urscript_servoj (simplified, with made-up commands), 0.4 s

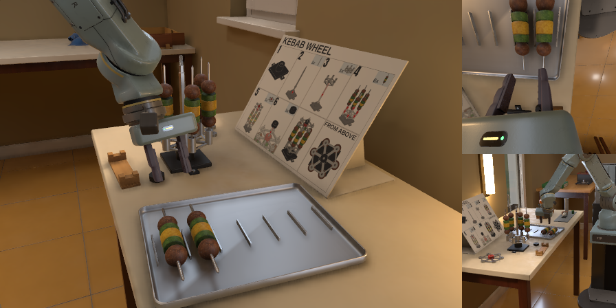R joints 28 33 -31 121 -19 43 -66, 254 -356 104, -35 -11 -93, -11 99 -7, 40. Torso joints 479. Base. Camera -280 -243 390, 83 -37 -42, -41 -91 1
servoj([0.4894, 0.5722, -0.5392, 2.1128, -0.3279, 0.7488, -1.1512])
rq_move(112)
set_torso([0.479])
set_base([0.000, 0.000, 0.0000])

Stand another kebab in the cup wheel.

servoj([0.8700, 0.5358, -0.4123, 2.1930, 0.1397, 0.5424, -1.5680])
set_base([0.000, 0.000, 0.0001])
